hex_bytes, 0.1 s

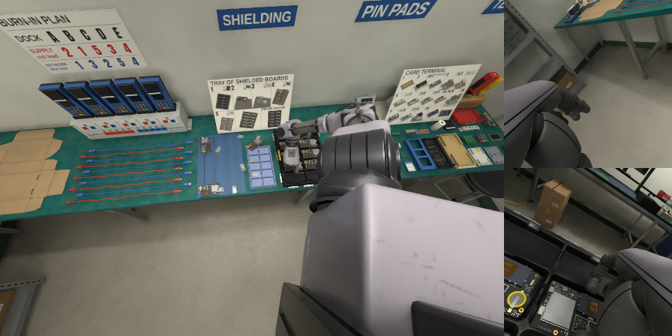R 222 892 412, 9 100 -3, -4 -3 -100, 30, tips 15 16 108, 24 78 111, 5 44 65, -12 42 58, -28 39 52. L -222 706 -375, 0 100 0, 97 0 -24, 96, tips 15 12 123, 26 -105 124, 5 -106 125, -16 -106 122, -40 -102 103. Base. Head -76 66. Camera 900, 0 91 41, 100 0 0

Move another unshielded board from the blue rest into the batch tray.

7818307A58037F27F1A6980080080080080080080080080D7FF7F980D800800800800800800800800800000800800800800800800800800800800800800800800800800800800800800
